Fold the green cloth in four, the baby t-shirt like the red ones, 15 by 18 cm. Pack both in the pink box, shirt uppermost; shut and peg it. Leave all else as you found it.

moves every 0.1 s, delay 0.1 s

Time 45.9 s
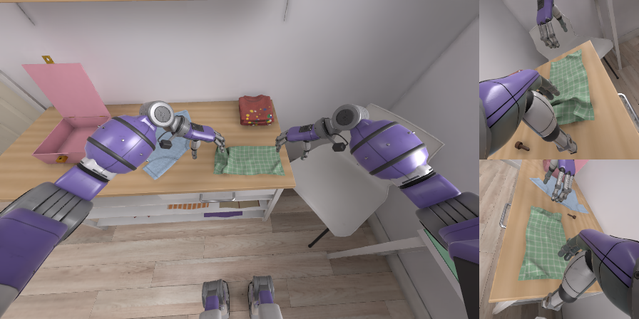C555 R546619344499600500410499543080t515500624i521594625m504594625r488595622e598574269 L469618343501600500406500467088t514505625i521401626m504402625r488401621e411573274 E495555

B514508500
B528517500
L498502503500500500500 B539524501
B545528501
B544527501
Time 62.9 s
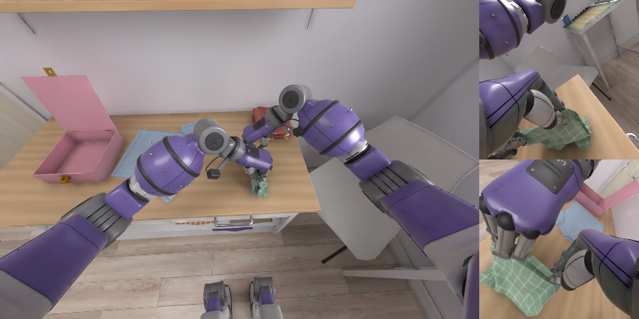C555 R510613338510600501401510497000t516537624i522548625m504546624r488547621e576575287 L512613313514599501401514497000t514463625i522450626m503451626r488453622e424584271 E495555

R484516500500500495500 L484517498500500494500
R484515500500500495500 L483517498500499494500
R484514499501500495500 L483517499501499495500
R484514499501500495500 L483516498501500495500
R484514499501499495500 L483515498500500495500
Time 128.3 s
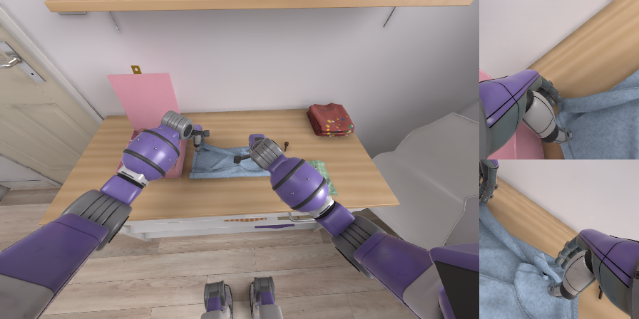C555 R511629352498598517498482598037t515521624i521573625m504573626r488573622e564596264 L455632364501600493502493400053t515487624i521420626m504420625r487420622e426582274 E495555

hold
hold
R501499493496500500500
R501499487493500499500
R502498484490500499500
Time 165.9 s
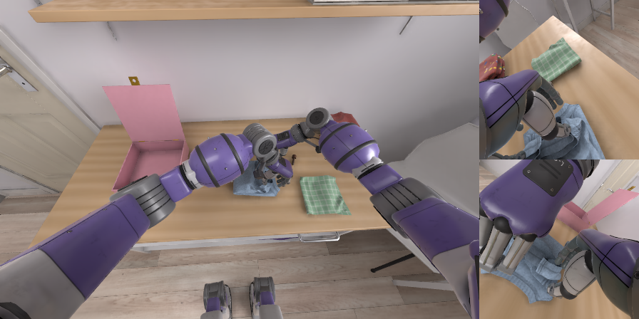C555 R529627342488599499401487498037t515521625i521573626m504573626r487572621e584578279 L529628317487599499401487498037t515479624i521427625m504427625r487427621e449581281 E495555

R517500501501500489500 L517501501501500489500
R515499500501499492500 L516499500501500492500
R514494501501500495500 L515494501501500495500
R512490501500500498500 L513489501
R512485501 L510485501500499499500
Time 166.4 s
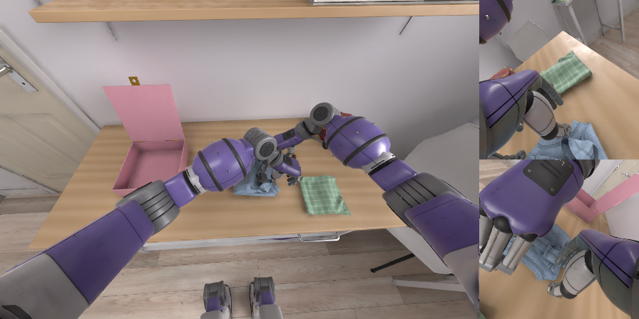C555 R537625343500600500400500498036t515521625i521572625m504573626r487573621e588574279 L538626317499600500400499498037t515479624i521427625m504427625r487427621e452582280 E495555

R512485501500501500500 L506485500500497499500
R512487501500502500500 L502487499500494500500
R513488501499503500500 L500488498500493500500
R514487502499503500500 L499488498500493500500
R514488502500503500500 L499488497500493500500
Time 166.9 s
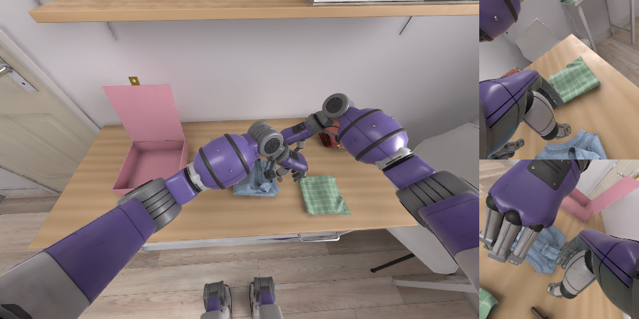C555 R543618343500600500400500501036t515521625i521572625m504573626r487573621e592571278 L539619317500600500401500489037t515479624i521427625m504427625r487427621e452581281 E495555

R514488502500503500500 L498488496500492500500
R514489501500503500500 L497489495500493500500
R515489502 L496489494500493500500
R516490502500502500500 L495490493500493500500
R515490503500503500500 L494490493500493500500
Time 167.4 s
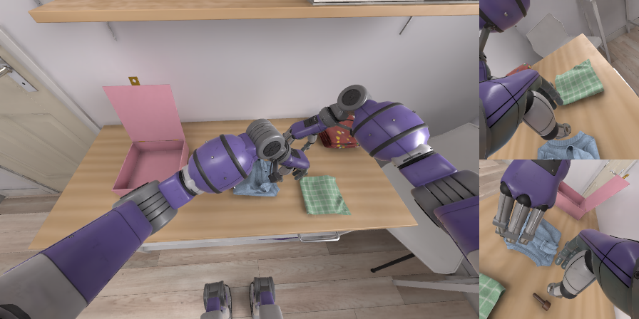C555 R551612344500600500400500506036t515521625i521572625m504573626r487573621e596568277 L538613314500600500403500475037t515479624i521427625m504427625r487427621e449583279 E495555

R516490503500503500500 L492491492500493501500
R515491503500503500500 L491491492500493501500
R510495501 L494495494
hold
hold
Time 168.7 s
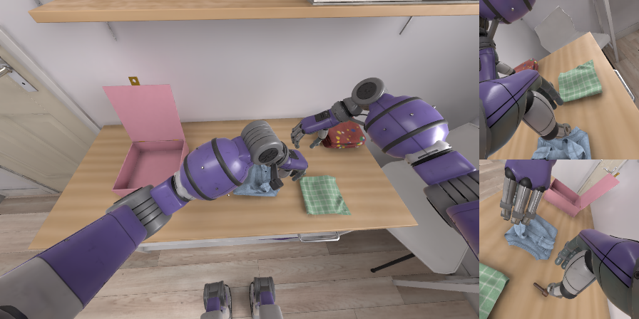C555 R557609345500600500400500510036t515521625i521572625m504573626r487573621e599566276 L534609311500600500406500467037t515479624i521427625m504427625r487427621e446584278 E495555

R479501494499499498500t500489500i500511500m500511500r500511500 L493500505500503497500t500511500i500489500m500489500r500488500
R472501493499498497500t500484500i500516500m500516500r500516500 L491501506500504497500t500516500i500484500m500484500r500484500
R472501493499498496500 L491501506501505497500
R470502493499498496500 L490502507501505497500m500494500
R470503493499498496500 L489503506501505496500
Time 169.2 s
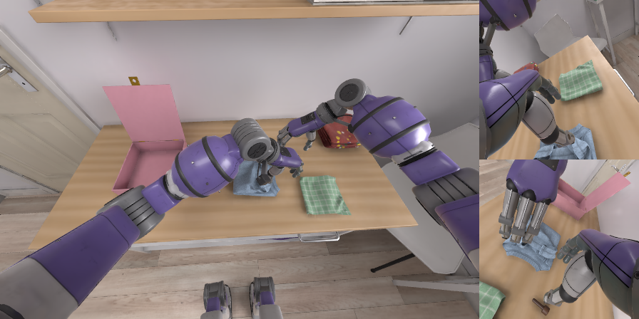C555 R544610342506600498400506507069t515505625i521589625m504589626r487589621e595568278 L530610314505600501404505474069t515495624i521411625m504411625r487410621e441584277 E495555

R468504493498497496500 L488505506500506496500
R468505493498497496500 L488506506500507495500
R469507493498497496500 L487506507501507495500
R471508493498497495500 L487508505501507495500
R474508495499497495500 L487509504501507495500
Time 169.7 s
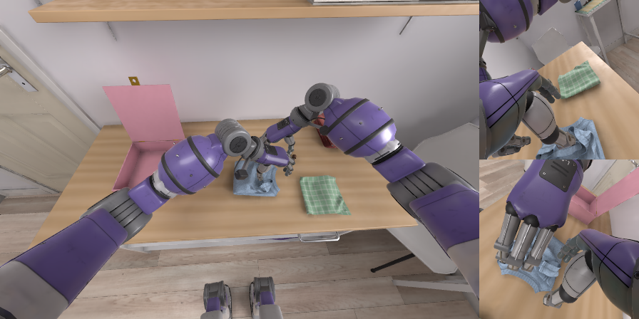C555 R528613338514599495401514501070t515504625i521589625m504589626r487590621e586571284 L524613317513599501402513486070t515496624i521410625m504411625r487410621e434584275 E495555

R478509497499497496500 L488509503501506495500
R482509498498497496500 L489510502501506496500
R484510498498497496500 L490510501501506496500
R487512498 L491513501
R490515499 L492515500500501499500
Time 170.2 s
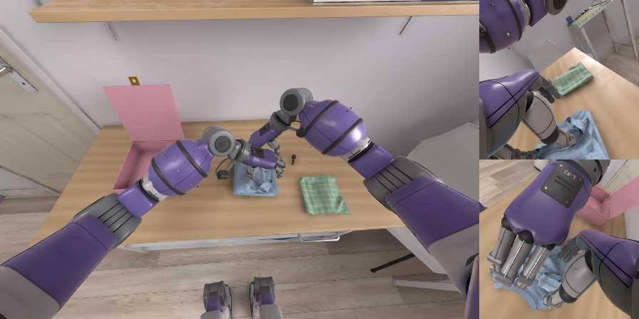C555 R519618337521598494402521496070t515504625i521589625m504589626r487590621e578573287 L519618318521598501402521496070t515496624i521410625m504411625r487410621e430585272 E495555

R493518500 L493518499
R495519500 L494519500
R498519500 L498518500
R502516500 L501516500
R504512500 L504512500
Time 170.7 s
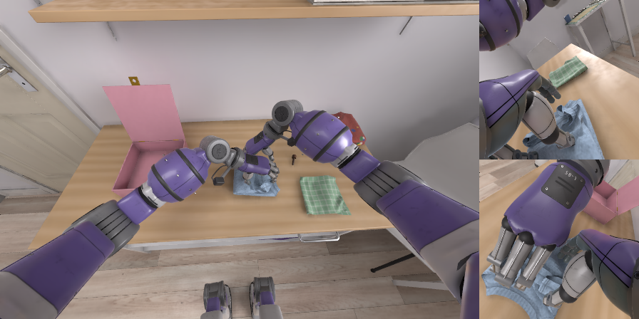C555 R517627337521598494402521496070t515504625i521589625m504589626r487590621e575576286 L517627318521598501402521496070t515496624i521410625m504411625r487410621e430587270 E495555

R506509500e504499499 L506509500
R509505500 L509505500
R511503500 L511503500
R513502500 L513502500
R514501500 L514501500
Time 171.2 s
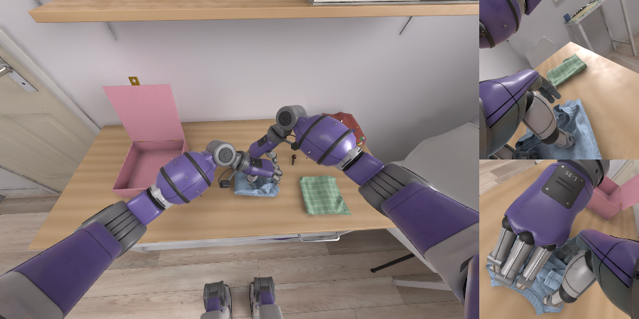C555 R522630337521598494402520496070t515504625i521589625m504589626r487590621e578576285 L522630318521598501402521496070t515496624i521410625m504411625r487410621e434588270 E495555

R514498501 L514498501
R512496500 L512496501
R512495500 L512495500
R513495500 L512495500
R512494501 L513494500
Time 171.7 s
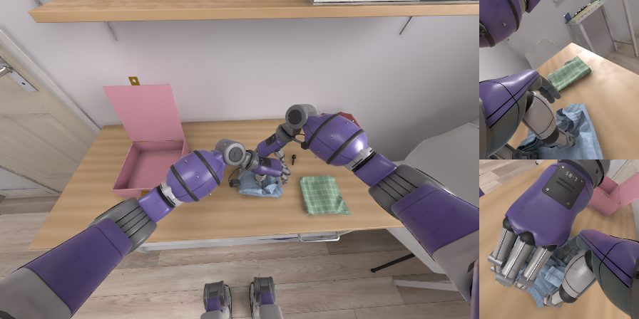C555 R529628337521598494402520496070t515504625i521589625m504589626r487590621e582574283 L529628318521598501402521496070t515496624i521410625m504411625r487410621e439588272 E495555

R512494501 L512494500
R512494500 L512494500
R512496500 L512496500
R513499500 L513499500
R513501500 L513501500
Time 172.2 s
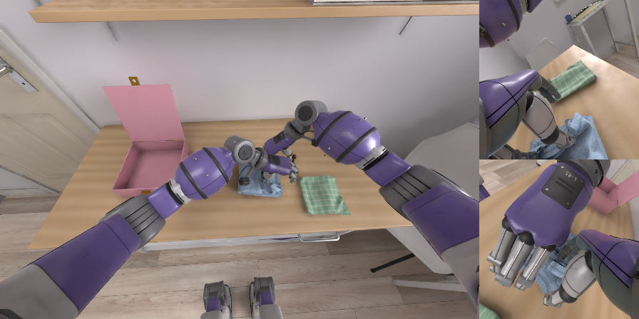C555 R535626337521598494402521496070t515504625i521589625m504589626r487590621e586572282 L535626318521598501402521496070t515496624i521410625m504411625r487410621e444587274 E495555

R512503500 L512503501
R512505500 L512504501
R513505500 L512505500
R513505501 L513504500
R512504501 L512504500
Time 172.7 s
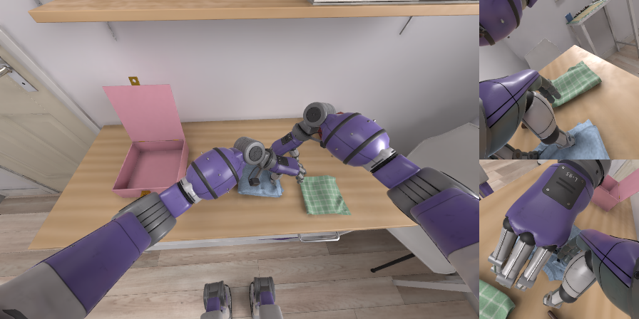C555 R541628337521598494402520496070t515504625i521589625m504589626r487590621e589572280 L541628318521598501402521496070t515496624i521410625m504411625r487410621e450587275 E495555

R511502500 L511502500
R509498500 L509498500
R507494500 L507494500
R505488500 L505488500
R504484500 L503484499500500501500e498494507
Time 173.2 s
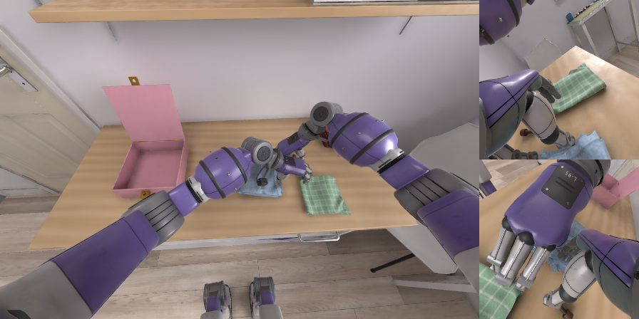C555 R546626337521598494402520496070t515504625i521589625m504589626r487590621e591571279 L546626318521598501402521496070t515496624i521410625m504411625r487410621e453586276 E495555

R506483499501500503500 L503483493500499504500
R509484497502500508500 L503485485499499507500
R512485495503499510500 L503485480499498509500
R512486496503499510500 L503485479500498510500
R511485496503500510500 L503484479500499510500e504490510
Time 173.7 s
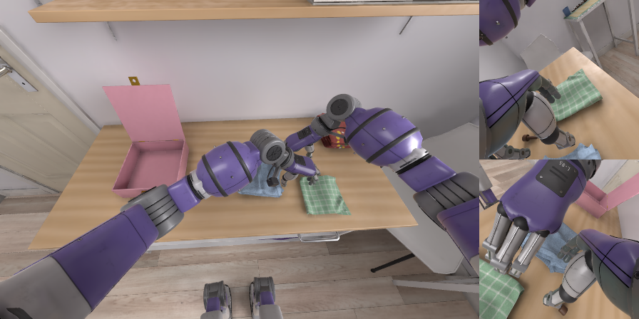C555 R550618336509600498400509496070t515504625i521589625m504589626r487590621e598568274 L547618311508600501401508493070t515496624i521410625m504411625r487410621e454584278 E495555

R510487496502500509500 L503486482499499509500e503486514
R507491498501500506500 L502491488499499506500e502489511
hold
R500500500
hold
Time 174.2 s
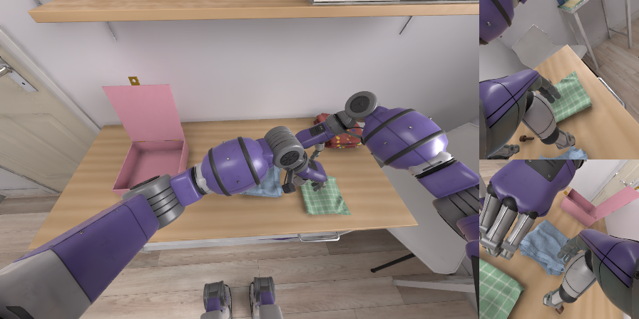C555 R552614335500600500400500496070t515504625i521589625m504589626r487590621e601567271 L547614306500600500400500492070t515496624i521410625m504411625r487410621e455580282 E495555

R501501499t500502500i500496500m500497500r500497500 L501500500t500495500i500503500m500503500r500503500
R503503495t500508500i500491500m500492500r500491500 L505502497500501499500t500490500i500508500m500508500r500509500
R504504491t500511500i500487500m500488500r500488500 L508504494500501498500t500486500i500512500m500512500r500513500e502498501
R506506489500501499500t500511500i500488500m500488500r500488500 L510506493500501498500t500488500i500512500m500512500r500512500e501495504
R506507489t500510500i500489500m500488500r500489500 L511507493500501498500t500490500i500512500m500512500r500511500e501493506
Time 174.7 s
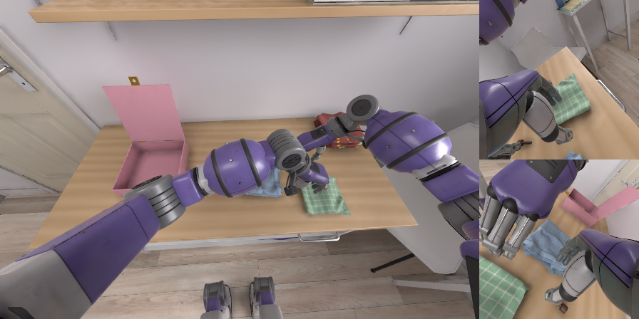C555 R554616332500600500400500497048t515514625i521577625m504578626r487578621e603567268 L550616304502600500400502493046t515483624i521422625m504422625r487422621e455579283 E495555

R507509489t500510500i500495500m500494500r500495500 L512509492500501497500t500497500i500502500m500501500r500505500e501494506
R507510488500501500500t500499500i501500500m500499500r500496500 L511510493500501497500t501484497i500509498m500504499r500504500e501494505
R506511488t500509498i500493499m500496499 L510512493500502497500t500499500i500503500m500503500e501495504
R506512489500501500500t500502500i500498500m500498500 L510512493500502496500t500496500i500504500m500503500e502495504
R506515491500501499500t500508499i500497500m500497499 L509514493500502496500t501485496i500510498m500507499e501497503
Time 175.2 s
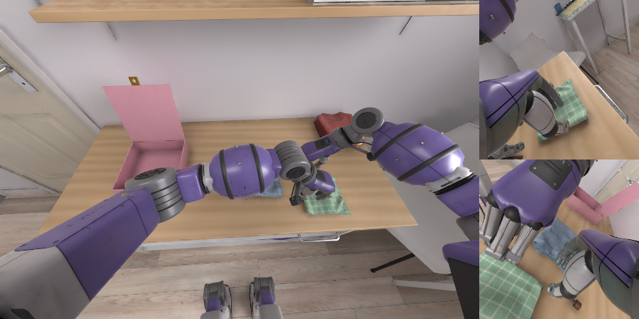C555 R557621326501600500400501498029t515524624i521568625m504570625r487571621e607566262 L556621300507600500400507496029t516474624i521431625m504430625r487429621e456576285 E495555

R505516492500501499500t501516496i500493498m500495498 L508515495500502496500t499502500i500499500m500501500e502501499
R504517493t500499500i500501500m500501500 L506517496t499506501e504505496
R504517495m500502501 L505518497500500499500m500497501
R503517497 L504518498
R502517498 L503517498
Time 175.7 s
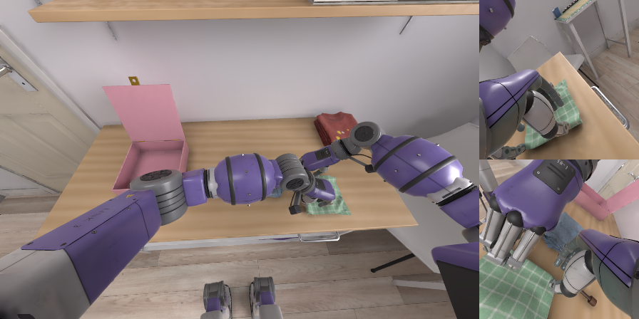C555 R560630323502600500400502499029t515525624i521569625m504570625r487571621e607568259 L559630298510599500401510498030t515476624i521430625m504430625r487429621e458578284 E495555

R501516498 L501515499
R500515499 L500514499
R500513500 L500513500
R500511500 L500511500
R500506500 L500506500
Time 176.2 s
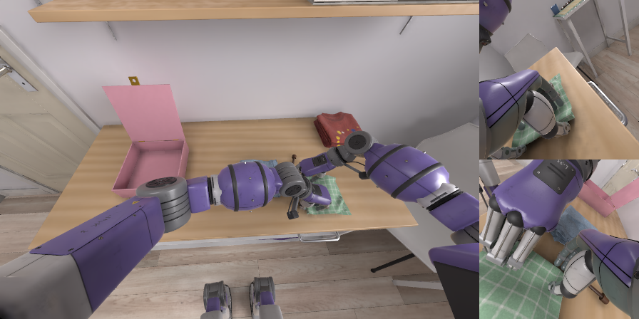C555 R560637322502600500400502499031t515524624i521569625m504570625r487571621e605571259 L560637298510599500401510498031t515477624i521430625m504430625r487429621e460580281 E495555

L500504500
L500504500
R500502500
Rt500503500i500498500m500497500r500498500 Lt501498500i500502500m500503500r500502500
R501503500500500502500t500505500i500496500m500495500r500495500 L500504500500500501500t500495500i500504500m500505500r500505500
R501503500500500503500m500495500 L500505500500500502500m500505500
Ri500496500m500495500r500495500 L501504500500500502500i500504500m500505500r500505500
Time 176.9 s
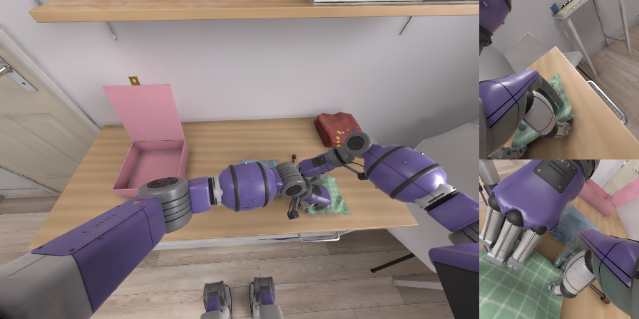C555 R560637323501600500400501499027t515525624i521567625m504566625r487567621e605571259 L560637298509600500400509498028t514476624i521433625m504434625r487433621e461579282 E495555

Rt500505500i500496500m500495500r500495500 Lt501495500i500504500m500505500r500505500
Rt500500501i500496500m500495500r500495500 Lt501495500i500504500m500505500
Rt500499500i500495500m500495500r500495500 Lt501494500i500504500m500506500r500505500
Ri500496500m500495500r500495500 Lt501493500i500504500m500506500r500505500
Ri500495500m500495500r500495500 Lt501492499i500504500m500506499r500505500
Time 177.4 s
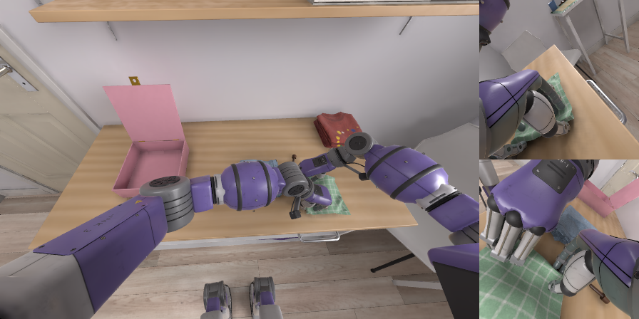C555 R560637323500600500400500499020t515525625i521561625m504559626r487560621e605571259 L560637298507600500400507498020t514475625i521439625m504442626r487440621e462579282 E495555

Rt500501500i500495500m500494500r500495500 Lt501491499i500504500m500506499r500505500
Ri500495500m500494500r500495500 Lt501491499i500505500m500505500r500505500
Ri500495500m500494500r500495500 L500504500i500505500m500504500r500505500
Ri500495500m500494499r500495500 Lt500494500i500505500m500505500r500505500
Ri500495500m500495499r500495500 Lt500493500i500506500m500505500r500505500
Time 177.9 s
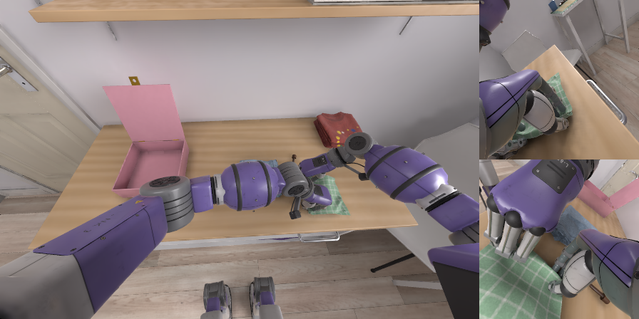C555 R560637323500600500400500499013t515525624i521554626m504551626r487552622e605571259 L560637298507600500400507498007t515469625i521444626m504449625r487448622e462579282 E495555

Ri500494499r500496500 Lt500492499i500506499r500505500
Rt500505499i500498499m500499499r500497500 Lt501490499i500507498
Rt502523495i499490496m500494497 Lt501489499
Rt504537486i498482491m501489494 Lt502486496i500505498m501504498
Rt505543479i497479488m502486492 Lt504469487i499514494m501509495
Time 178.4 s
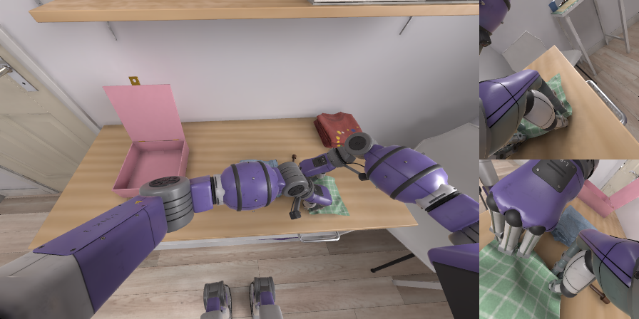C555 R560637323500600500400500499000t515531624i521545624m504547625r487547622e605571259 L560637298508600500400508498000t514466626i521451625m504452626r487453622e462579282 E495555

Rt505541479i497478487 Lt506456476i497523488m502513492
Lt508454474i498525487m502514492
hold
R501500501t505540479i496476486m502490494 L499501500
R501496500 L499497500t507453473i497524486
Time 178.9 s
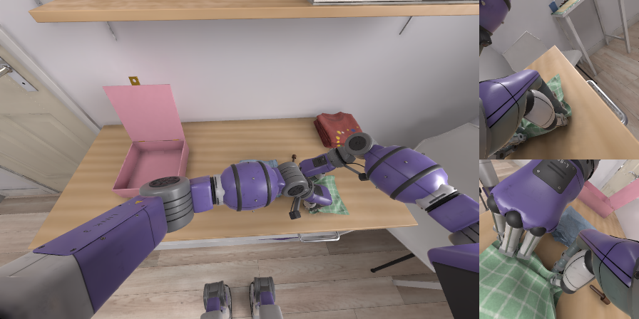C555 R560637322499600500400499499000t516535623i521548625m504544624r487547622e605571259 L560637298508600501400508498000t514465626i521453625m504452626r487453622e461579282 E495555

R502492500i496475486 L500492500
R502489500 L501488500
R502486501 L502487500t507453473
R502484501t504538478 L502485500
R503484501 L503484500
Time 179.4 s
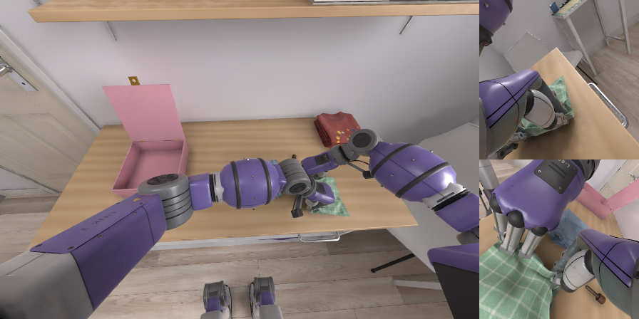C555 R561632322500600500400500499000t517537623i522548625m504544624r487547622e607568258 L561632298508600500400508498000t515464625i521452625m504453626r487453622e461578283 E495555

R503485501e506490501 L503485500
R504486501 L504486500
R504488500 L504488500
R504490500 L503490500
R503491500 L503491500
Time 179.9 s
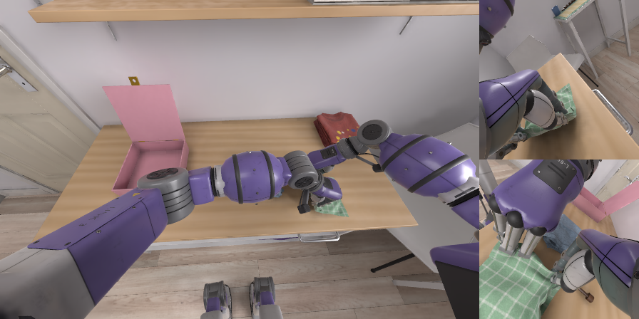C555 R563624323500600500400500499000t517537623i522548625m504544624r487547622e610564258 L562624298508600500400508498000t515464625i521452625m504453626r487453622e462575285 E495555

L502494500
R500498500
hold
hold
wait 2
R503493501 L502493500
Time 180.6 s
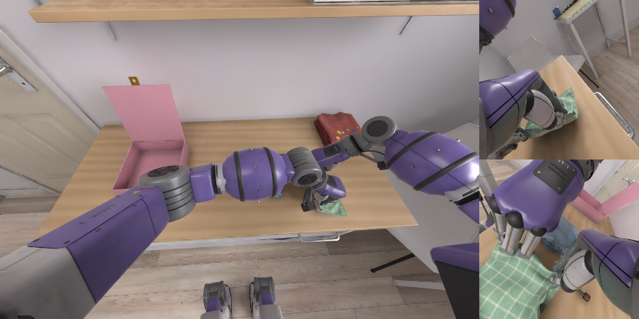C555 R563622323499600500400499499000t517537623i522548625m504544624r487547622e610564258 L563622298508600500400508498000t515464625i521452625m504453626r487453622e462575285 E495555

R505486501 L505486500e504491506
R506481501 L506481501e504484511
R505482501 L505482501e503481513
R503481502 L504482501e502484510
R502481501 L503482501
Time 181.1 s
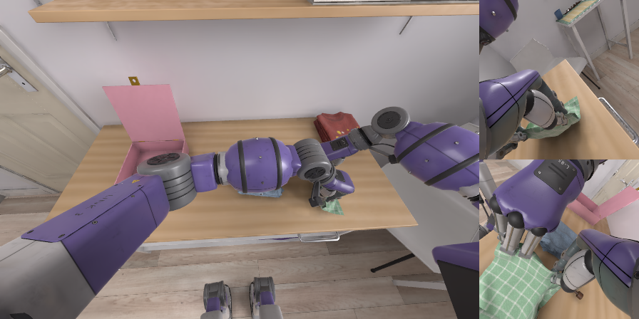C555 R565614323499600500400499499000t517537623i522548625m504544624r487547622e613560258 L565614298508600500400508498000t515464625i521452625m504453626r487453622e464568290 E495555

R501481501 L502481501
R501481502 L501481501
R499480503 L500481502e500484509
R498480504 L498480503500499501500e498477512
R494480506500499500500 L494480506500499502500e496479511
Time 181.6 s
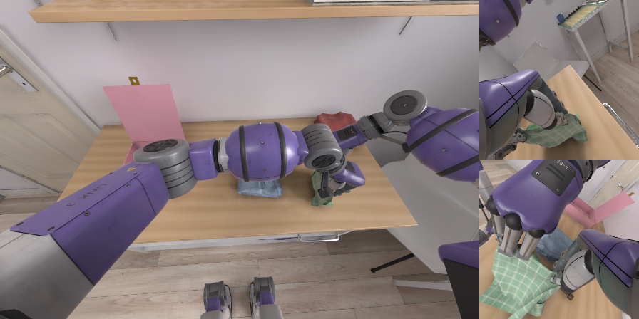C555 R565604324500600500400500499000t517537623i522548625m504544624r487547622e614556259 L566604300507600501400507497000t515464625i521452625m504453626r487453622e464561294 E495555

R490479508500498500500 L490479508500499503500e494482510
R485480510500498500500 L486479510499499503500e490477512
R481479512500498500500 L483479512499499503500e487474512
R478480514500498500500 L480480514500499503500e484479509
R476483515499498500500 L478482514500499503500e483481507
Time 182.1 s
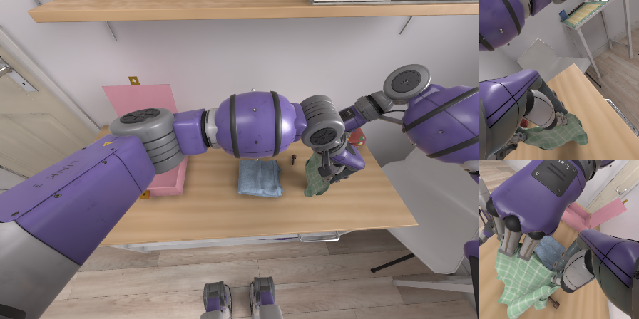C555 R557593330500600500400500496000t517537623i522548625m504544624r487547622e609557268 L558593305502600500400502495000t515464625i521452625m504453626r487453622e459549300 E495555

R477486514 L478487513e482484506
R477489513500499500500 L478489513499499501500
R477491513 L478491513499499501500
R477492513 L478491513
R476492514 L477493513
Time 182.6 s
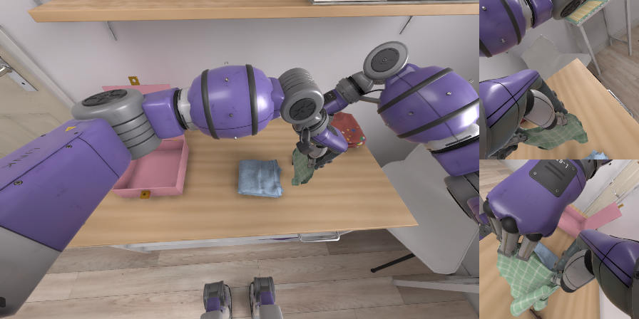C555 R545587337500600500400500494000t516537623i522548625m504544624r487547622e600559279 L546587312500600500400500494000t515464625i521452625m504453626r487453622e449544301 E495555

R477493513 L477494513
R476494513 L477494512
R477495512 L477494511
R477495511 L476495512
R477495512 L476496512
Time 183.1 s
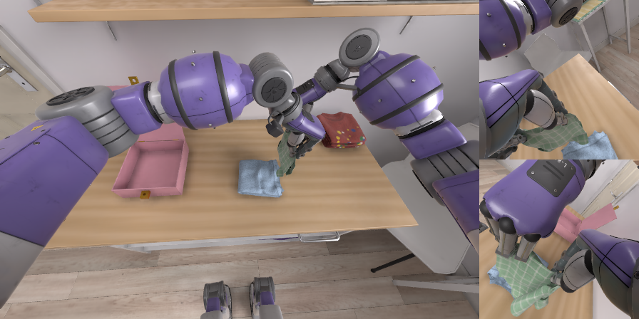C555 R533584343500600500400500494000t516537623i522548625m504544624r487547622e591559288 L534584318500600500400500494000t515464625i521452625m504453626r487453622e439543301 E495555

R477496511 L477497511e482495497
R477497511 L478497510
R478497510501500500500 L479497510
R479499509 L480499509
R480497510 L480498509
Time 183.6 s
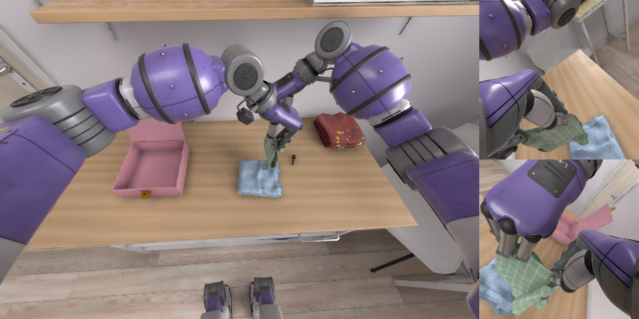C555 R521582349500600500400500494000t516537623i522548625m504544624r487547622e582559295 L523583324500600500400500494000t515464625i521452625m504453626r487453622e430542299 E495555

R481498509 L481498509
R482499509 L482499508
R482500508 L482500508
R482499508 L482500508
R484499507 L483499507
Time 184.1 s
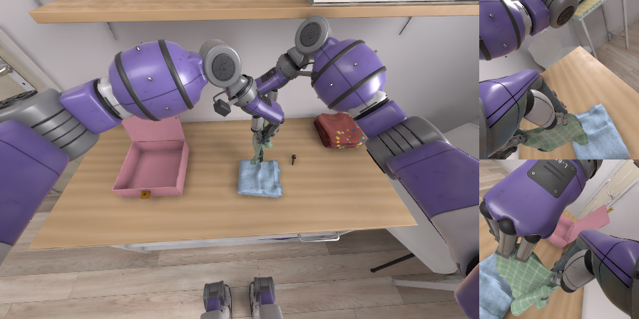C555 R512582353500600500400500494000t516537623i522548625m504544624r487547622e573557300 L513582328500600500400500494000t515464625i521452625m504453626r487453622e423542297 E495555

R489498505 L489500504
hold
hold
hold
hold
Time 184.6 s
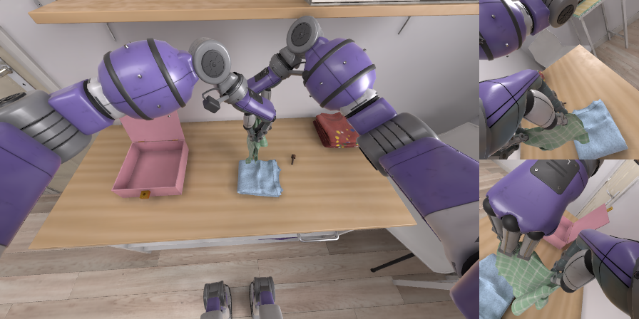C555 R509583354500600500400500495000t516537623i522548625m504544624r487547622e570557301 L510582330500600500400500494000t515464625i521452625m504453626r487453622e421542297 E495555

R496497502
L497501502
L496501502
hold
L497501501
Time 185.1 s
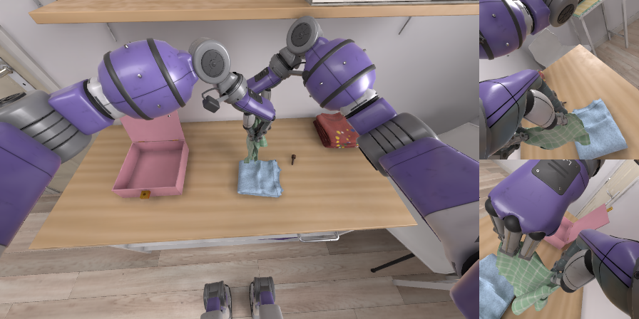C555 R509583354500600500400500495000t516537623i522548625m504544624r487547622e570557301 L510582330500600500400500494000t515464625i521452625m504453626r487453622e421542296 E495555

hold
hold
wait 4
B500502500
B500506500
B500511500
